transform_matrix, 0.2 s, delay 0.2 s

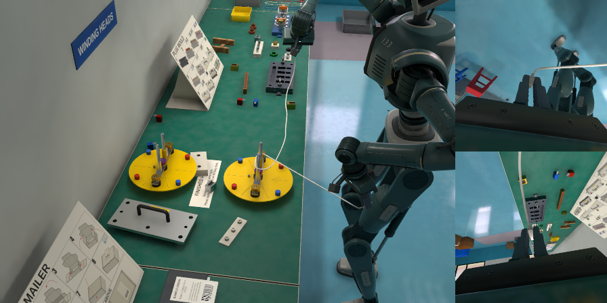R 404 -214 327, 7 -61 -79, 99 12 0, 10. L 149 417 144, -38 -5 -92, 45 -88 -14, 10. Base. Camera 386 1528 1135, 13 -79 -60, -99 -16 0
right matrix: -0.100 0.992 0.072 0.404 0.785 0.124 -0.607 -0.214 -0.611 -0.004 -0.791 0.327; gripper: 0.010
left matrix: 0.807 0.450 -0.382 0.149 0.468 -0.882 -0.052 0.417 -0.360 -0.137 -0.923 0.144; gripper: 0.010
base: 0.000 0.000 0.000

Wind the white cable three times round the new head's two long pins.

right matrix: -0.177 0.976 0.125 0.414 0.775 0.217 -0.593 -0.140 -0.606 -0.008 -0.795 0.305; gripper: 0.000
left matrix: 0.784 0.490 -0.381 0.080 0.515 -0.856 -0.043 0.464 -0.347 -0.162 -0.924 0.142; gripper: 0.000
base: 0.000 0.000 -0.001
